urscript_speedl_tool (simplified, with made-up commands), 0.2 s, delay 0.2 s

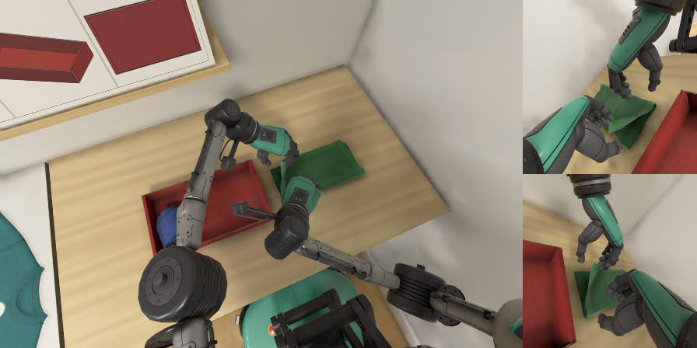R 86 611 188, 9 98 15, 38 -17 91, 37, tips 15 21 125, 21 72 125, 4 73 125, -12 73 121, -28 75 109. L 46 609 284, 13 99 -2, -99 13 7, 36, tips 15 -21 124, 21 -73 125, 4 -72 125, -13 -73 121, -28 -75 109. Base. Camera 676, 0 93 38, 100 0 0

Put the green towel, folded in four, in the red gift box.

right: speedl(in_tool([0.000, 0.000, 0.000, 0.00, 0.00, 0.00]), a=5)
right: rq_move(158)
right: set_thumb([0.000, 0.000, 0.000])
right: set_index([0.000, 0.000, 0.000])
right: set_middle([0.000, 0.000, 0.000])
right: set_ring([0.000, 0.000, 0.000])
right: set_little([0.000, 0.000, 0.000])
left: speedl(in_tool([-0.004, 0.054, 0.034, -0.32, -0.01, 0.08]), a=5)
left: rq_move(159)
left: set_thumb([0.000, 0.000, 0.000])
left: set_index([0.000, 0.000, 0.000])
left: set_middle([0.000, 0.000, 0.000])
left: set_ring([0.000, 0.000, 0.000])
left: set_little([0.000, 0.000, 0.000])
set_base([0.000, 0.000, 0.00])
